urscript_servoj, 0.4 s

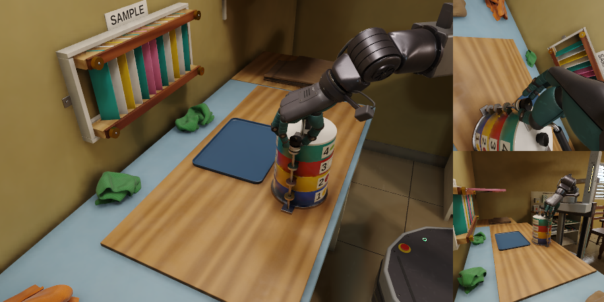R joints -23 93 151 -28 -65 25, 735 214 225, -2 -25 -97, 100 -2 -2, 26, tips 14 27 122, 24 67 123, 6 70 123, -7 28 66, -17 30 57. Torso joints 694. Base. Camera 817 840 640, 8 -81 -58, -100 -9 -2
servoj([-0.4076, 1.6188, 0.151, -0.4850, -1.1425, 0.4330])
rq_move(182)
set_thumb([0.014, 0.027, 0.122])
set_index([0.024, 0.067, 0.123])
set_middle([0.006, 0.070, 0.123])
set_ring([-0.007, 0.028, 0.066])
set_little([-0.017, 0.030, 0.057])
set_torso([0.694])
set_base([0.000, 0.000, 0.0000])

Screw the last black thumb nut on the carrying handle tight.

servoj([-0.2474, 1.6194, 0.129, 0.2426, -0.9848, -0.7849])
rq_move(199)
set_thumb([0.015, 0.029, 0.122])
set_index([0.024, 0.065, 0.123])
set_middle([0.006, 0.064, 0.123])
set_ring([-0.008, 0.031, 0.078])
set_little([-0.018, 0.032, 0.071])
